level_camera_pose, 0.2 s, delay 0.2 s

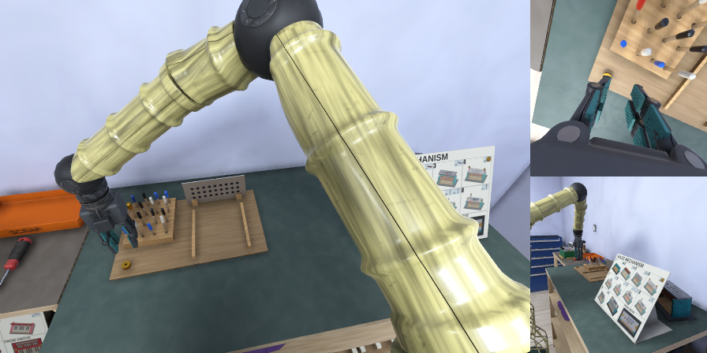R -380 571 402, 2 100 0, 93 -2 36, 36. Base. Head -5 41. Camera 693, 0 65 76, 100 0 0
R405643351502600500593498536036 B500500500 E500500

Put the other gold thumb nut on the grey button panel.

R398656347501600500589499545036
